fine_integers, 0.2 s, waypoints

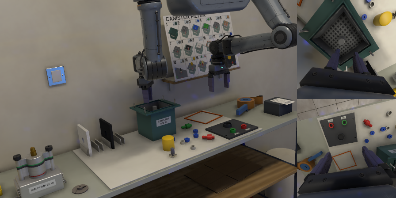R 195 -230 238, 0 0 -100, 0 100 0, 94. L 387 90 207, 0 0 -100, -64 76 0, 42. Base. Camera -977 865 651, 84 -48 -27, -52 -85 -9
19491,-23032,23771,-3,-31402,41,9400,38742,9047,20705,10759,-29475,-8,4178,0,0,0

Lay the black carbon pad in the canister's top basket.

19522,-23011,23760,-3,-31406,43,9400,39583,14221,21705,8569,-30276,-16,4178,-13,-3,0
